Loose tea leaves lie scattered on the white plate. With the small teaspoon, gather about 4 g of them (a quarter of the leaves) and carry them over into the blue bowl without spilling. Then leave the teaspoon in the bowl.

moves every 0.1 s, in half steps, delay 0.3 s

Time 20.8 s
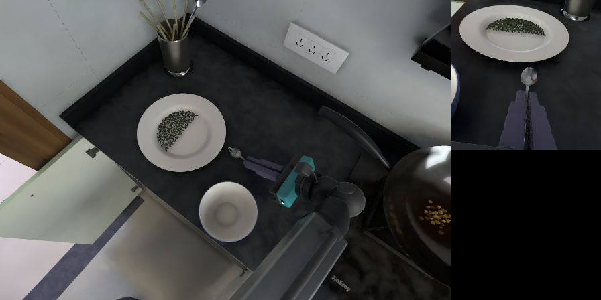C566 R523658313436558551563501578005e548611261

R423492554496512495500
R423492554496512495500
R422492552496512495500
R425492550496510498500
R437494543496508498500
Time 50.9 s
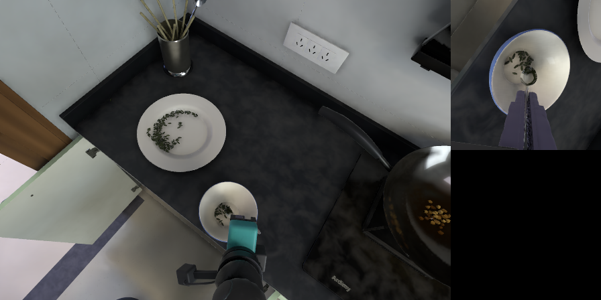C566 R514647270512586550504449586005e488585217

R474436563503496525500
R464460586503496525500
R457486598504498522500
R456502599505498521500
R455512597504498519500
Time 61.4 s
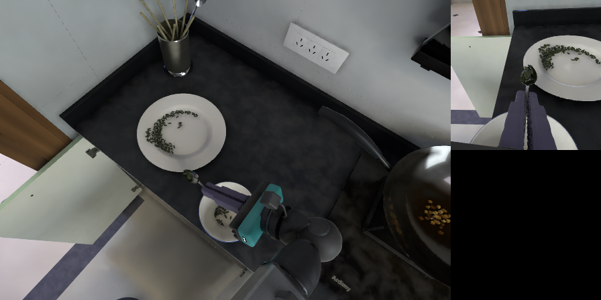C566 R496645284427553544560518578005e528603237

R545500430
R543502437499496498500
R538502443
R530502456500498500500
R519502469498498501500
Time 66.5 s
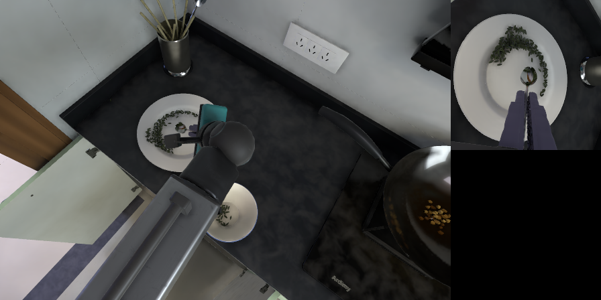C566 R482645331468580551513451586005e491587275

R479560518500502517500
R485540489
R488516469
R488504459
R490502455
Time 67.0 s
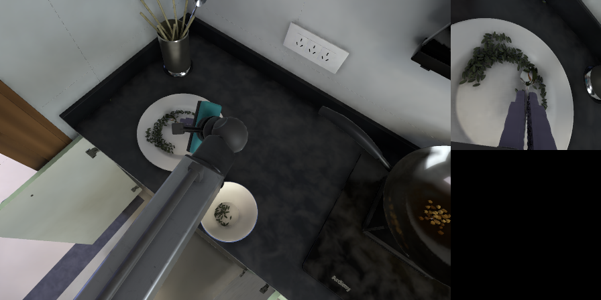C566 R474660340455574551522454586005e493604283

R493500456
R494500455
R497500455
R499500458497500502500
R499498471489502508500
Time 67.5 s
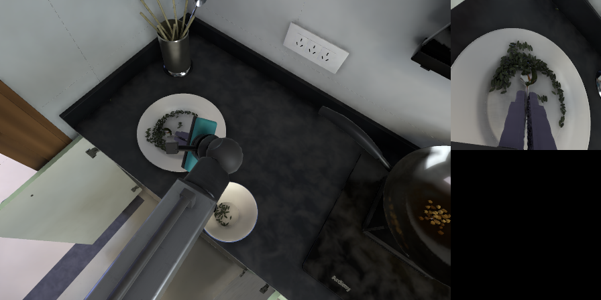C566 R471660329455574551522453586005e490604272

R498498487479506515500
R500500497471510518500
R502502499470510520500
R499502498470510520500
R499502498470510520500
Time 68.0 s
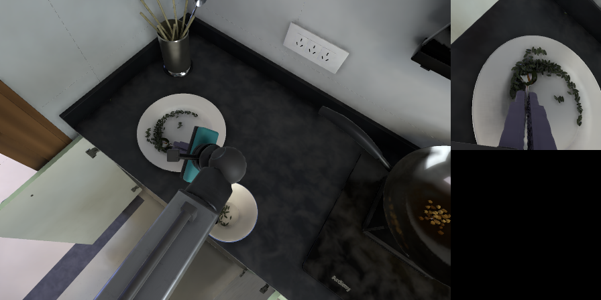C566 R471660323451575543529467590005e493603271

R499502498470510520500
R499502498470508520500
R499502498470508520500
R499502498470508520500
R500502500470508520500
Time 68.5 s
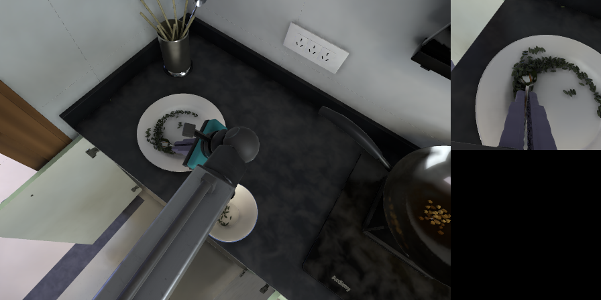C566 R471661322440575527540499591005e500604282

R500502500470508520500
R500502500473508520500
R500498500478506521500
R503486500495502524500
R507474502515500524500
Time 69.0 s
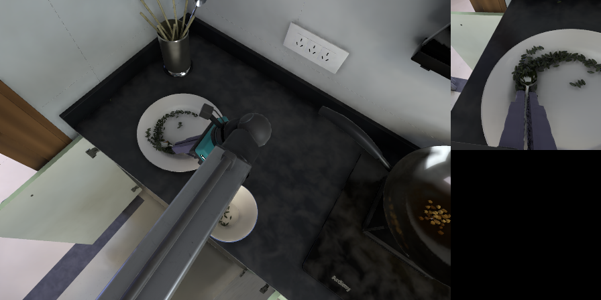C566 R471661322429569512544531584005e508609293

R508470504529498519500
R510472507534500512500
R510476507530500503500
R509482506522500496500
R506488505
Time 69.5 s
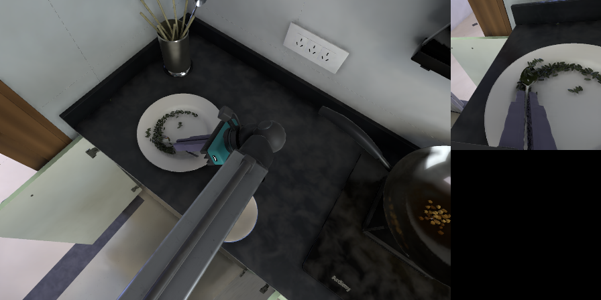C566 R472656323418554520539528588005e516613289

R502496503503500498500
hold
hold
hold
hold
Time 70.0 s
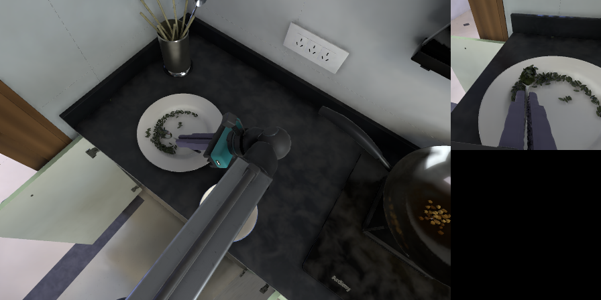C566 R474653324419553525539518590005e516611287

hold
hold
hold
R506490491500502500500
R512482479
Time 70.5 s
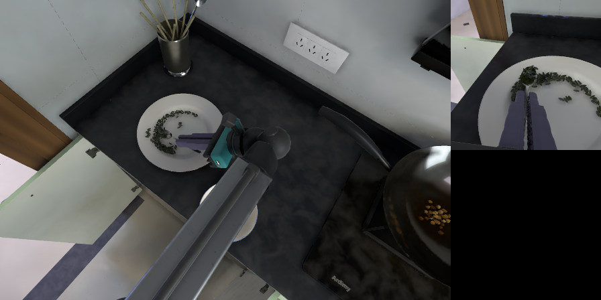C566 R474653324419553525539518590005e516611287

R523476461500504500500
R532474445500506500500
R539476432500506500500
R545480423498506501500
R547486421498506501500
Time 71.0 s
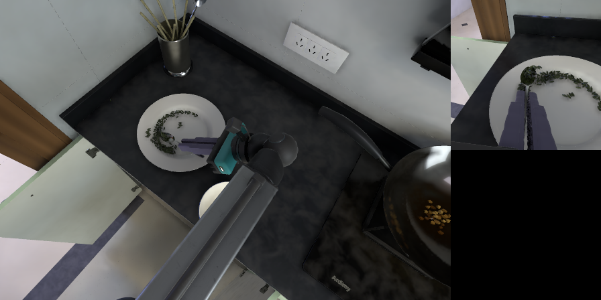C566 R478649317420553528542518589005e519607278

R547490421500506500500
R547492421500506500500
R547494421500506500500
R547496421500506500500
R547496421498506501500
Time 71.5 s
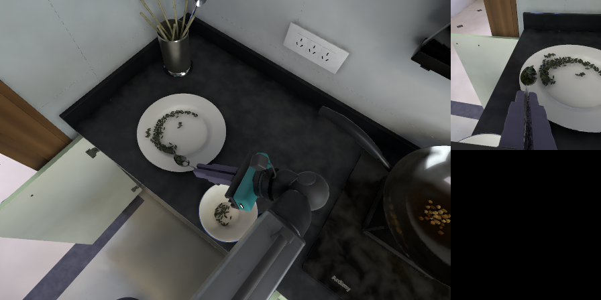C566 R490645296422553533548518586005e528604256

R548498420498506501500
R547500421500504500500
R545500425500504500500
R543500429500504500500
R538502437500504500500
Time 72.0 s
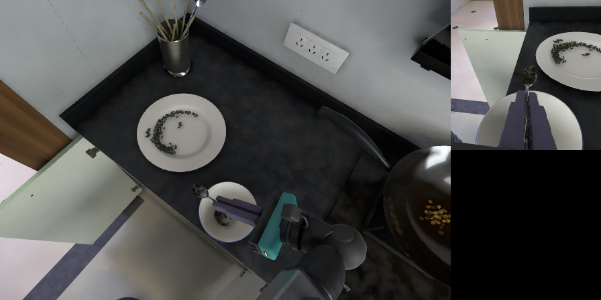C566 R503644275423553537553518583005e537603234

R533502444500504500500
R525502457
R518502470
R511502485497500500500
R504500495
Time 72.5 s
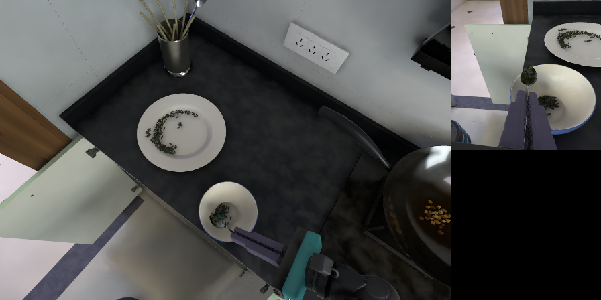C566 R512645260425552540556517581005e544604218

hold
hold
hold
R503498508495500494500
R508498514489500485500
R508498521484500477500
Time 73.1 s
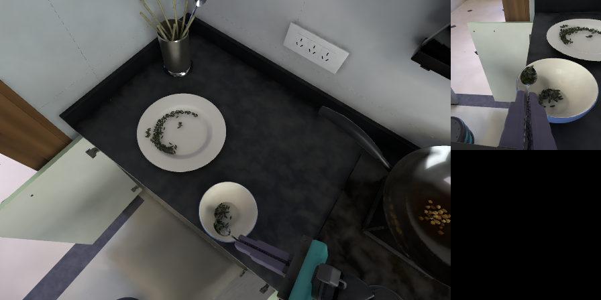C566 R513645257425553540556518581005e545603217

R509496526480500470500
R510496527478500467500
R510496530476500468500
R510498530478502469500
R510496530478500469500
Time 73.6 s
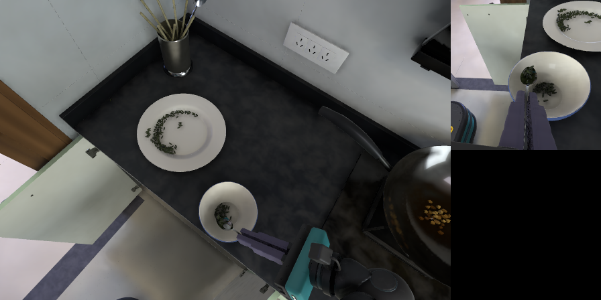C566 R515644262436570531559518579005e538591227

R503498525478500469500
R499498518476500468500
R494500512478500467500
R491498509479500468500
R490500507478500469500
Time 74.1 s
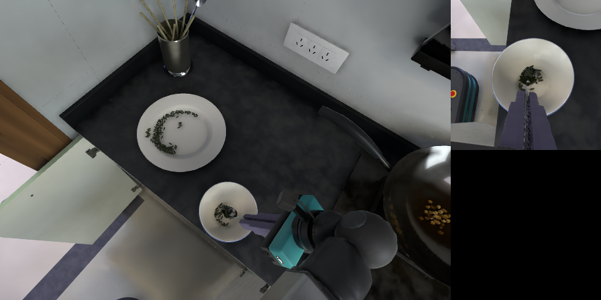C566 R517644269459590514564517575005e525579244

R490502507476500468500
R489504508476500468500
R489504508478500469500
R489504508478500469500
R489504508479500471500
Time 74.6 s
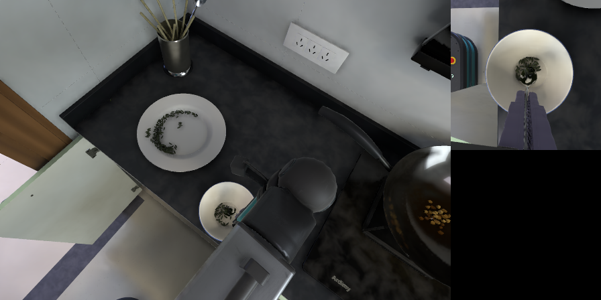C566 R515644272488599494569513572005e505575258

R492502506486500481500
R498502501496500495500
R503506498508500511500
R505508496518500524500
R505512496521500529500
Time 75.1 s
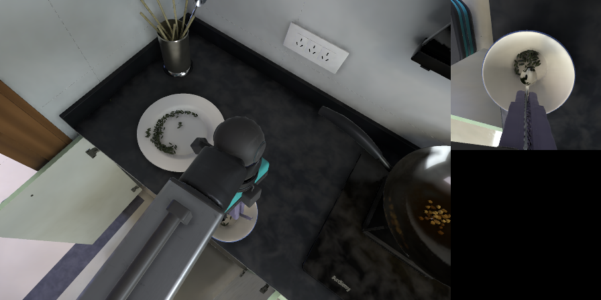C566 R512645274510597478571508570005e492577267

R505514496522500531500
R502520496522500531500
R503522498521500529500
R503526498521500529500
R502526499520500527500
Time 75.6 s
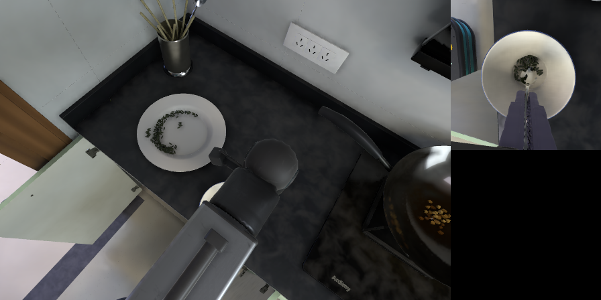C566 R513648273488599494569512572005e508579256

R502524499516500523500
R503516500512500516500
R500510500507500510500
hold
R500500500
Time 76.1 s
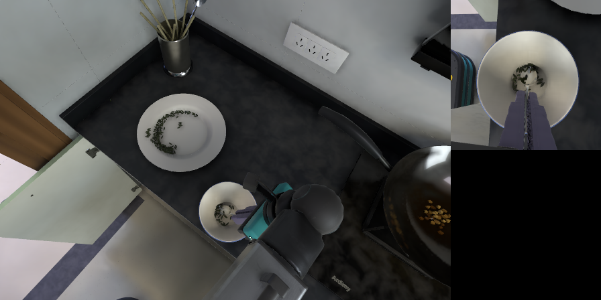C566 R514654272466593511565516574005e521588247

hold
hold
R500500500499500498518
hold
R500498500500500500500
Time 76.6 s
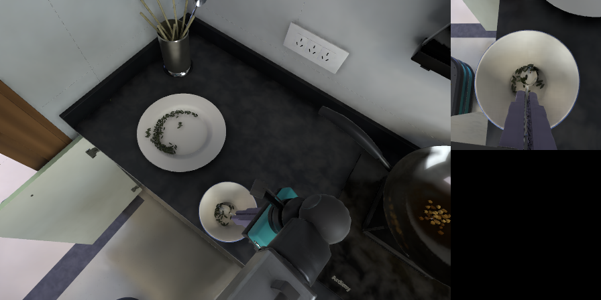C566 R514655272463592513565516574005e522589246

hold
R500500500
hold
R500498500
R500482500
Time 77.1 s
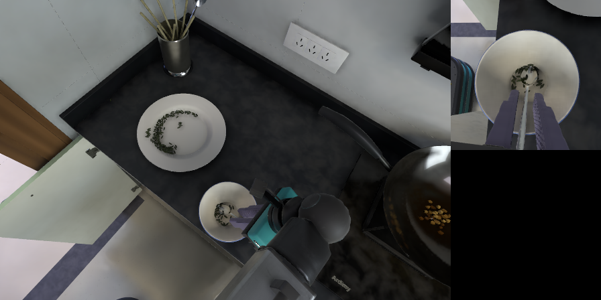C566 R514655272463592512565516574023e522589246

R500460500
R505434496
R511418492500500500530
R521412485
R527416480
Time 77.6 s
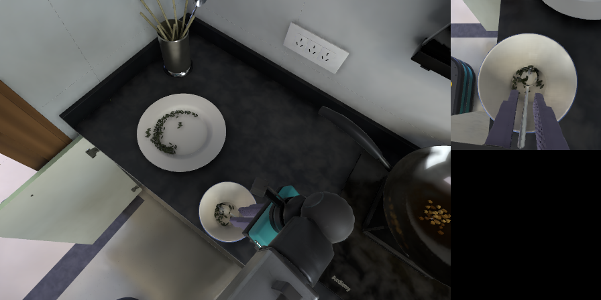C566 R514649272463592512565516574023e522582246

R527430480
R521448482
R513472491
R506490495
hold
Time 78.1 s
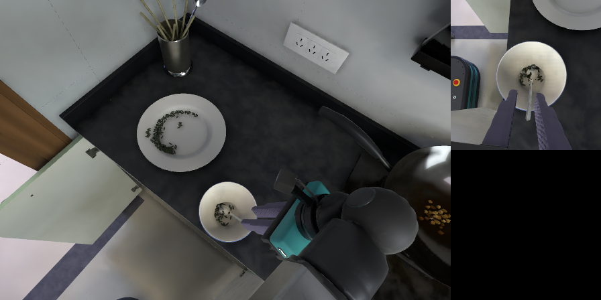C566 R520629268464592513565516574048e527565242

R500500500
hold
hold
hold
hold
